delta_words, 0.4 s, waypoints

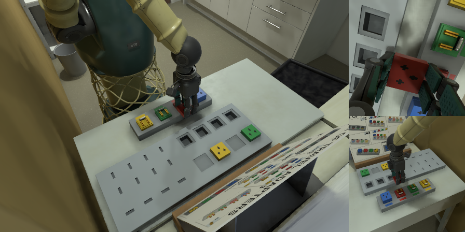R 17 603 536, -1 100 -1, -52 0 85, 50. Camera 705, -3 77 63, 100 4 0

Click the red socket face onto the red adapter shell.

R left 17 down 11 away 60 tipaway 0 close 10
